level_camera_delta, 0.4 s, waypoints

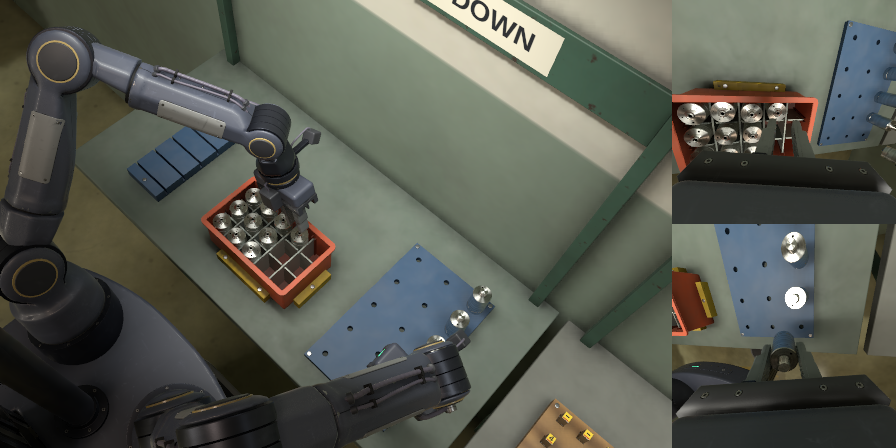R 110 1000 261, -19 96 18, 70 26 -67, 35. L -46 1003 568, 19 97 -18, 69 -26 -67, 21. Base. Camera 1138, 2 87 49, 100 -3 0

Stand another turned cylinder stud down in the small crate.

R451471588537500538465 L485480504463500462500 B500500500
